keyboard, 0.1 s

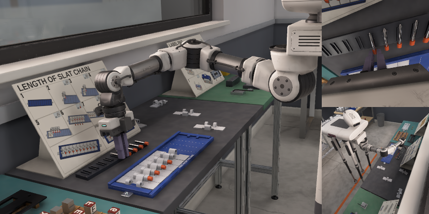R -138 448 1067, 12 99 -8, 55 0 84, 10. Base. Camera 477, -1 28 96, 100 5 0

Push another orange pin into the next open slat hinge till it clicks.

> d8 r13 s2 x9
